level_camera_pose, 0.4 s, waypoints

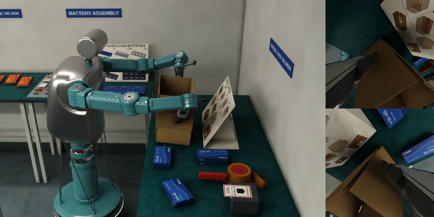R 85 821 1693, -12 1 99, -21 98 -4, 28, tips 55 104 74, 27 142 98, 4 151 104. L 78 819 1953, -13 2 -99, 21 -98 -4, 28, tips 56 -104 74, 27 -144 97, 6 -149 106. Base. Camera 1066, -1 45 90, 100 1 0
R521705673488501599479598496028t500500500i500500500m500500500 L519705738487502401521402496028t500500500i500500500m500500500 B500500500

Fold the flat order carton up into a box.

R521704666488499599481598498024i500500501m500493507 L519703745488499401519402499024i500501500m501509508
